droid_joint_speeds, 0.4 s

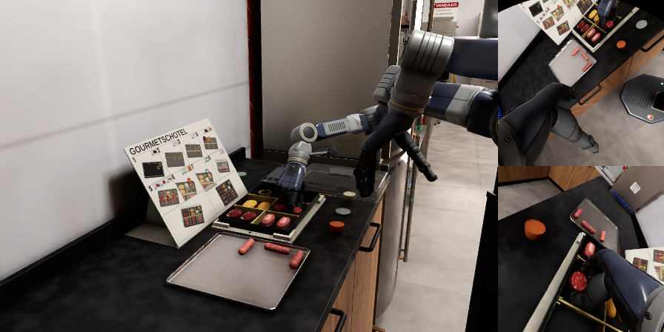R joints 81 63 -99 99 87 -59 -47, 422 -248 28, 0 0 -100, 50 87 0, 29, tips 15 16 124, 15 77 125, 6 43 74, -10 41 65, -21 39 59. L joints -61 97 58 125 -100 -114 -100, 303 185 272, -30 22 -93, -76 53 37, 96, tips 15 12 123, 21 -106 124, 4 -106 125, -13 -107 122, -28 -104 102. Torso joints 670. Base. Camera 624 888 549, -5 -95 -31, -100 7 -3

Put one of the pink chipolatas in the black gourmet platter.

[-0.02, 0.14, 0.10, 0.10, 0.09, -0.07, 0.11, 0.69, 0.000, 0.000, 0.000, 0.000, 0.000, 0.000, 0.000, 0.000, 0.000, 0.000, 0.000, 0.000, 0.000, 0.000, 0.000, 0.00, 0.00, 0.00, 0.00, 0.00, 0.00, 0.00, 0.00, 0.000, 0.000, 0.000, 0.000, 0.000, 0.000, 0.000, 0.000, 0.000, 0.000, 0.000, 0.000, 0.000, 0.000, 0.000, 0.000, 0.000, 0.000, 0.000]
